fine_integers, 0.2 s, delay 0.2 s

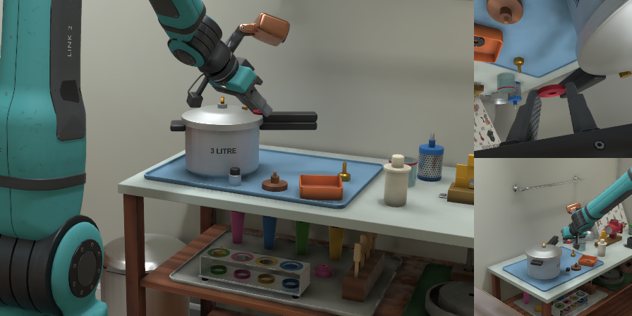R 682 -198 166, 56 -48 -68, 65 76 0, 31. Camera -851 -454 488, 95 19 -27, 20 -98 1
68213,-19837,16572,8173,22003,-3519,3071

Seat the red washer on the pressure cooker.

74189,-12456,20896,6638,22377,-2882,2718
